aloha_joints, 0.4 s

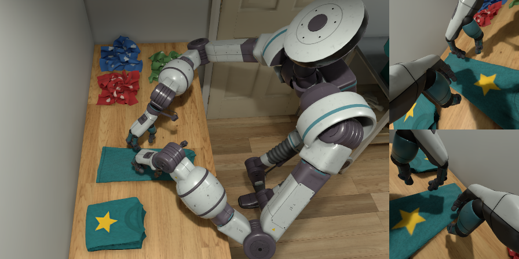R joints 78 44 -57 116 42 -75 41, 706 -101 873, -1 1 -100, 94 34 -1, 42, tips 21 27 153, 30 89 155, 6 89 155. L joints 63 26 -33 113 43 -86 6, 697 49 880, -1 0 -100, -76 65 1, 42, tips 22 -27 153, 30 -89 155, 6 -90 154. Torso joints 426. Base. Camera 710 720 2019, -17 -59 -79, -98 20 5
[1.095, 0.462, -0.576, 1.972, 0.752, -1.507, 0.104, 0.35, 0.022, -0.027, 0.153, 0.030, -0.089, 0.155, 0.006, -0.090, 0.154, 1.365, 0.769, -1.001, 2.022, 0.736, -1.313, 0.721, 0.35, 0.021, 0.027, 0.153, 0.030, 0.089, 0.155, 0.006, 0.089, 0.155, 0.426, 0.000, 0.000, 0.000]

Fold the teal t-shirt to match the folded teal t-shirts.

[1.101, 0.443, -0.581, 1.944, 0.682, -1.504, 0.163, 0.35, 0.022, -0.027, 0.153, 0.030, -0.089, 0.155, 0.006, -0.090, 0.154, 1.353, 0.758, -1.019, 2.066, 0.659, -1.381, 0.842, 0.35, 0.021, 0.027, 0.153, 0.030, 0.089, 0.155, 0.006, 0.089, 0.155, 0.426, 0.000, 0.000, 0.000]
